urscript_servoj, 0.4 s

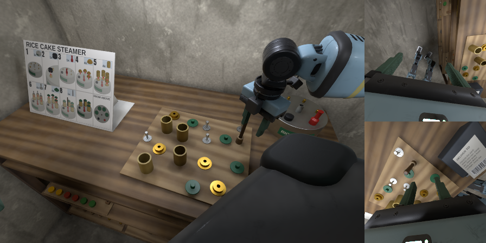R joints 98 93 -73 129 91 -90 130, 339 -429 154, 0 0 -100, -100 6 0, 47. L joints 141 44 -93 123 115 -92 95, 376 163 291, 0 0 -100, 27 -96 0, 110. Torso joints 425. Base. Head -36 45. Camera 170 -48 536, 57 -42 -71, -59 -81 0
servoj([1.7085, 1.6207, -1.2722, 2.2483, 1.5829, -1.5649, 2.2654]) # right
rq_move(146) # right
servoj([2.4608, 0.7607, -1.6213, 2.1450, 1.9986, -1.6139, 1.6583]) # left
rq_move(0) # left
set_torso([0.425])
set_base([0.000, 0.000, 0.0000])
set_head([-0.6295, 0.7864])

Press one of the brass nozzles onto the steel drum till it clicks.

servoj([1.6490, 1.3587, -1.3322, 2.2622, 1.4508, -1.5296, 2.1647]) # right
servoj([2.4620, 0.7609, -1.6204, 2.1447, 1.9996, -1.6143, 1.6582]) # left
set_head([-0.6285, 0.7862])
